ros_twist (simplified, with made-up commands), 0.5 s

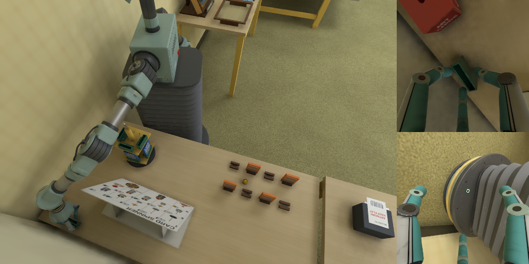R -78 -313 407, -12 48 -87, 42 82 39, 142, tips 0 -82 147, 71 41 147, -71 41 147. L 374 773 773, 7 23 -97, -30 -92 -24, 46, tips 0 31 147, 27 -16 146, -27 -16 146. Base. Camera -254 899 1820, 4 -53 -85, -100 -6 -1

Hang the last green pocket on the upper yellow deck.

right_twist: {linear: {x: 0.000, y: 0.000, z: 0.000}, angular: {x: 0.00, y: 0.00, z: 0.00}}
right_gripper: {position: 0.142}
right_thumb: {thumb_x: 0.000, thumb_y: 0.000, thumb_z: 0.000}
right_index: {index_x: 0.000, index_y: 0.000, index_z: 0.000}
right_middle: {middle_x: 0.000, middle_y: 0.000, middle_z: 0.000}
left_twist: {linear: {x: 0.000, y: 0.000, z: 0.000}, angular: {x: 0.00, y: 0.00, z: 0.00}}
left_gripper: {position: 0.011}
left_thumb: {thumb_x: 0.000, thumb_y: -0.028, thumb_z: -0.005}
left_index: {index_x: -0.028, index_y: 0.016, index_z: -0.007}
left_middle: {middle_x: 0.026, middle_y: 0.016, middle_z: -0.007}
cmd_vel: {linear: {x: 0.000, y: 0.000}, angular: {z: 0.000}}
